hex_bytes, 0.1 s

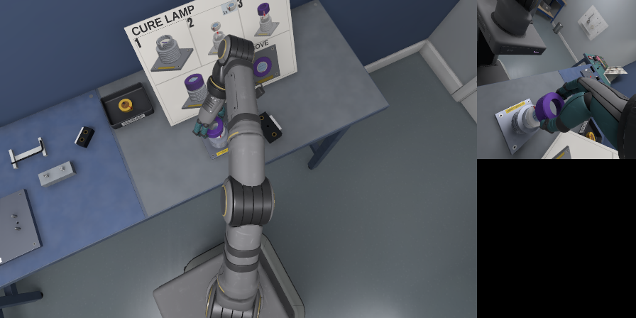R -71 788 329, 0 100 0, -68 0 -74, 46, tips 12 10 105, 18 68 105, 4 68 106. Base. Camera 904, 0 96 29, 100 0 0

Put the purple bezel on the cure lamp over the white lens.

8107E981F7FE7FF7BF9E3800800800800800800800800800800800800
